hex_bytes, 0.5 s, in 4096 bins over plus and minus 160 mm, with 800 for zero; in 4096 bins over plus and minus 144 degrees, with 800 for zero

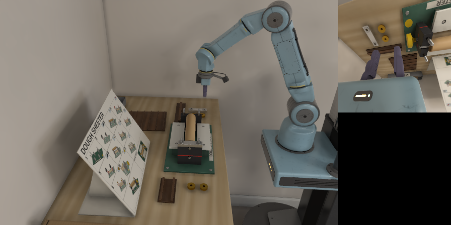R 164 621 1252, 0 100 0, -9 0 -100, 34. Base. Camera 783, 0 50 87, 100 1 0

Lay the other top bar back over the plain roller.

84A3E8B277FE80280086F800800800
